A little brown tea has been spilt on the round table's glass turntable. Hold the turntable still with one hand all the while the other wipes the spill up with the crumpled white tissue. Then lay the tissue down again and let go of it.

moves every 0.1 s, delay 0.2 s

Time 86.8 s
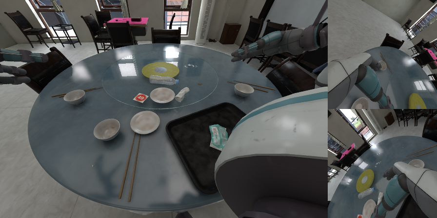C545 R571541368415545527545536581119t521486652i530630654m506630655e651599277 L408535324538546580589458482119t521513652i530370654m506370654e368570198

hold
Re504495495
Re510487487
Re514481481
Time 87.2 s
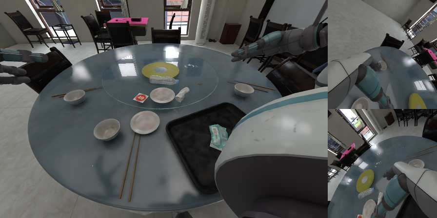C545 R571541368415545527545536581119t521486652i530630654m506630655e651599277 L408535324538546580589458482119t521513652i530370654m506370654e368570198

Re514479479
Re514478479
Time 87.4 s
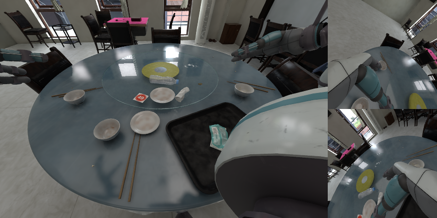C545 R571541368415545527545536581119t521486652i530630654m506630655e654594273 L408535324538546580589458482119t521513652i530370654m506370654e368570198

R500499500e513477480
Re512476481
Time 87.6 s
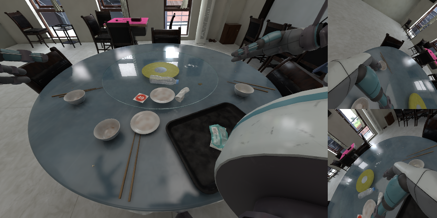C545 R571542368415545527545536581119t521486652i530630654m506630655e657590268 L408535324538546580589458482119t521513652i530370654m506370654e368570198

Re512476479
Re511476479
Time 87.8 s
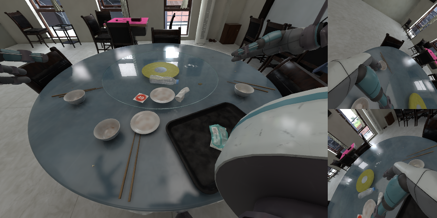C545 R571541368415545527545536581119t521486652i530630654m506630655e660585264 L408535324538546580589458482119t521513652i530370654m506370654e368570198

Re507482486
hold
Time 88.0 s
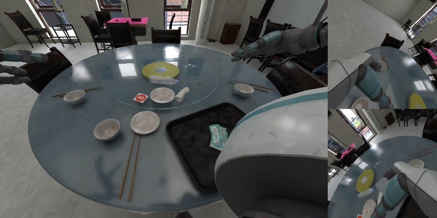C545 R571542368415545527545536581119t521486652i530630654m506630655e663579260 L408535324538546580589458482119t521513652i530370654m506370654e368570198

hold
hold
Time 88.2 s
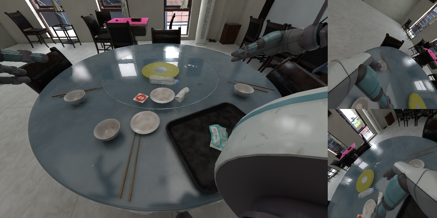C545 R571542368415545527545536581119t521486652i530630654m506630655e663578259 L408535324538546580589458482119t521513652i530370654m506370654e368570198

R500500500
hold
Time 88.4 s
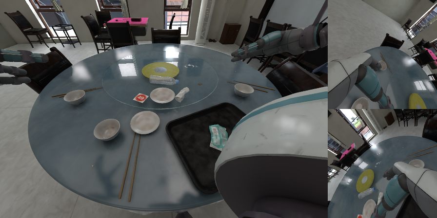C545 R571542368415545527545536581119t521486652i530630654m506630655e663578259 L408535324538546580589458482119t521513652i530370654m506370654e368570198

R499500501t500501500i500499500m500499500 L500500501t500499500i500501500m500501500
R497502504502497499500t500504501i500496501m500495500 L503504508500500501500t500496501i500504501m500505500
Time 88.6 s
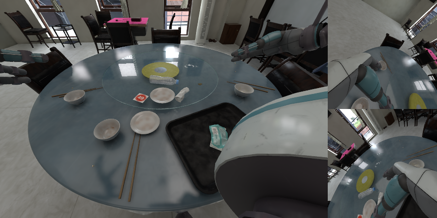C545 R571542368415545527545536581119t521486652i530630654m506630655e663578259 L408535324538546580589458482119t521513652i530370654m506370654e368570198

R493504508503494499500t500508501i500492501m500492500 L507509516499501503500t500492501i500508501m500508500
R489506513505491498500t500510501i500490501m500490500 L512516527498501505500t500490501i500510501m500510500
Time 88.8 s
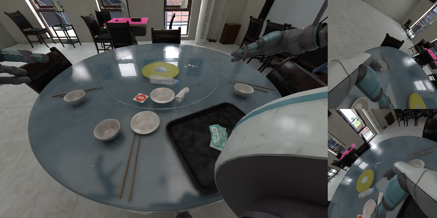C545 R571542368415545527545536582119t521487652i530628654m506630654e663578259 L408535325538546580589458482119t521513652i530372654m506370654e368570198

R485508517506488497500t500511500i500490500m500489500 L515520535498501506500t500489500i500510500m500511500
R483510520507486497500t500510500i500490500m500489500 L518523541498501507500t500490500i500510500m500511500e510502535
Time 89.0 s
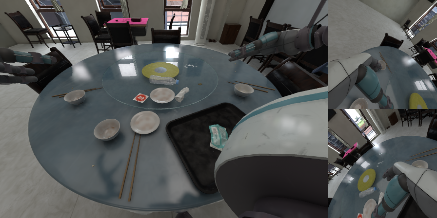C545 R569543370414545524541533585111t522492653i530623655m506624654e663579261 L410538329537548579590461481111t522508653i530377655m506376654e369571201

R482510522508485497500t500507501i500497500m500498500 L518524543498501508500t500489500i500510500m500511500e511500536
R481510522508485497500t500502500i500501500m500499500 L520525544498501508500t500489500i500510500m500511500e513500537
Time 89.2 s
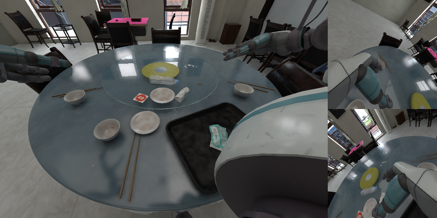C545 R565545375413547516531527591093t522501653i530615655m506615654e662580266 L414544339535552578592466481093t522499653i530385655m506385654e371571211

R481511521508485497500t500502500i500499500m500498500 L520525545498501508500t500489500i500511500m500511500e515501537
R481513520509485497500t500507500i500495500 L520525545498501508500t500498500i500500499m500501500e516501536
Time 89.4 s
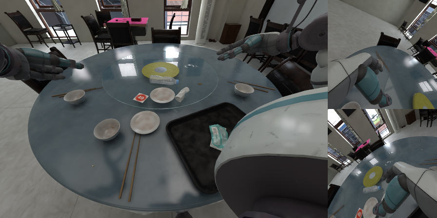C545 R561547379413548509521521596090t522504654i530614655m506615654e661581272 L418549348533555577594471481080t522492653i530392655m506392654e374571219

R481514520509485497500t500519500i500487501m500493500 L519526544498501508500t500489500i500506500m500503500e517501535
R481515519508484497500t500499500i500500499m500499500 L519529543498501508500t500499500i500501500m500502500e518502533
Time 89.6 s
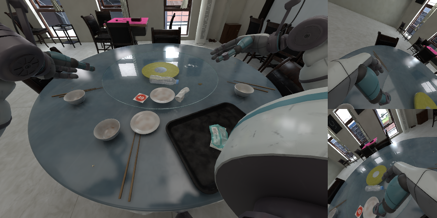C545 R558549382413549503513516598088t522504653i530613655m506613654e660582274 L421553355531558576595475480071t522488653i530397655m506397654e376571223

R481515518508484497500i500503499 L518531541498501508500t500497500i500505500m500505500e519503531
R482517518509485497500 L517534539498501508500t500495500i500504500m500503500e519505528
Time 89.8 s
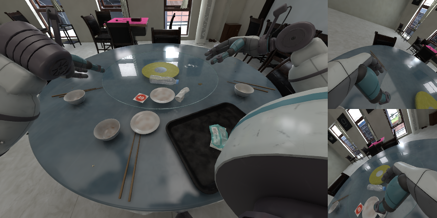C545 R553552386414551497502509600073t522515654i530606655m506610654e659583279 L425559364529561574596480480067t522484653i530397655m506396654e379571230

R483518517509485497500 L516537536498501508500t501483498i500511499m500505499e519507525
R483519515508485496500 L514542532498501508500t500501500i500501500m500501500e518509521
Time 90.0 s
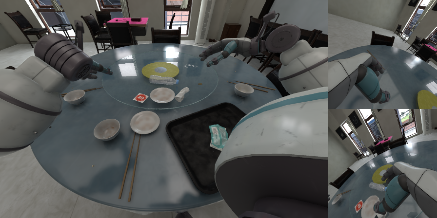C545 R549556389416554490490504599083t522507654i530611654m506611654e658583285 L429566373526563573597485479065t522484653i530399655m506399655e383571237

R483520513508485496500 L513544528499501507500t499505500e517511517
R484522511508485497500 L509544521499501507500t499509501e514513511
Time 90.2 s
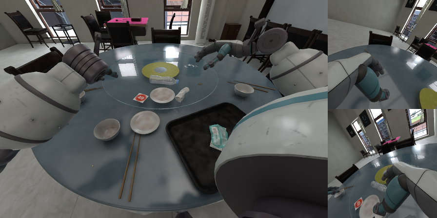C545 R545561393420558482476497597086t521505653i530611654m506611654e655584293 L432576382522567571597492478050t522474653i530406654m506402654e389573245

R485524510508485497500 L506541514498501506500i500498500e511513506
R487524508509485497500 L503535507499501505500e507512502
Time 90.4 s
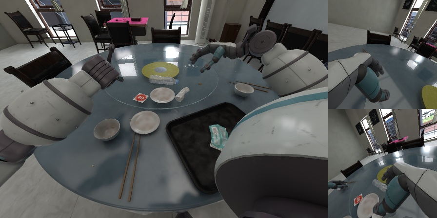C545 R542564394423560478468493594086t522505653i530611654m506611654e654584295 L434583386520568571597495477059t521481653i530402655m506401654e391574247

R488525507509485497500 L501530503499501504500e505511499
R490524504508486497500 L500524501e503509498
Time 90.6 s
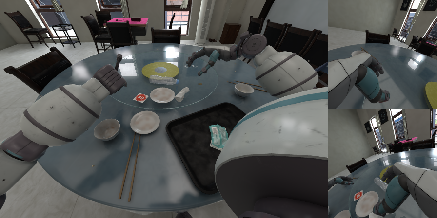C545 R539570396427563474457488590086t522505653i530611654m506611654e652584300 L435591388517570569597499477062t521483653i530401655m506401654e393577248

R491522502507487497500 L501517500500500501500
R494519501505489497500 L500513500
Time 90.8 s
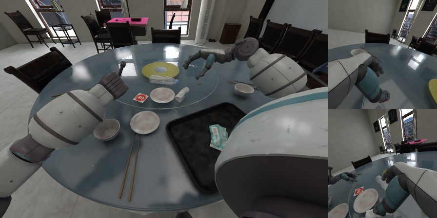C545 R537576397433567469445483582086t522505653i530611654m506611654e649586305 L435599389516571569597501476062t521483654i530401655m506401654e395580248

R496515500504491498500 L500511500
R497512500503494498500 L500510500
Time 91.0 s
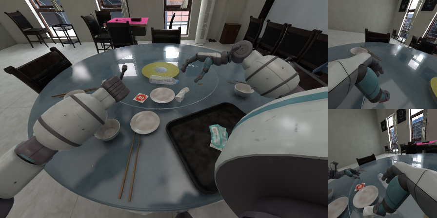C545 R536580398436569467440481577086t522505653i530611654m506611654e648586306 L435601389516571569597502476062t521483654i530401655m506401654e395581248

R498508500503496499500 L500508499
R499504500 L500505500
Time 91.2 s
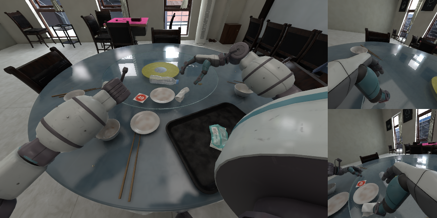C545 R535583397439571465435480573086t522505653i530611654m506611654e647586309 L435603389516571569597502476062t521483654i530401655m506401654e395582248

hold
hold
